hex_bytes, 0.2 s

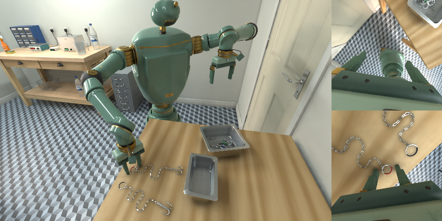R -165 572 424, 3 100 -4, -80 0 -61, 46. L 278 358 805, 0 100 0, -92 0 -39, 110. Camera 585, -3 56 83, 100 5 0

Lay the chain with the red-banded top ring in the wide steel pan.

805803800800800800CBC800800800800800800000
